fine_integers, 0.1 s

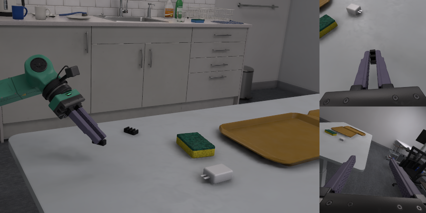R 299 -352 255, 81 58 -7, 57 -76 31, 80. L 385 318 72, 74 -27 -61, -35 -94 0, 13. Camera 571 -511 426, -5 95 -30, 100 7 6
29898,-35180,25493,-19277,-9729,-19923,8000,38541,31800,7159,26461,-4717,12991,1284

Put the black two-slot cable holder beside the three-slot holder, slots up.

29892,-35225,25453,-19279,-9724,-19922,8000,38479,35867,7404,27318,-2679,13403,0
